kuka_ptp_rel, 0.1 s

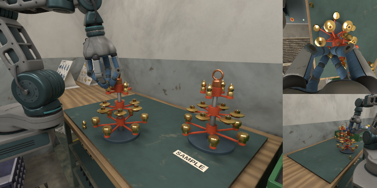R joints 61 -18 -31 125 -31 78 31, 334 -234 234, 16 0 -99, 72 -69 11, 13, tips 0 -14 157, 15 0 157, 0 17 157, -16 0 157. Torso joints 580. Base. Camera 87 -739 339, 61 75 -26, 78 -63 -1

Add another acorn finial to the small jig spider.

GRIP(0.5)
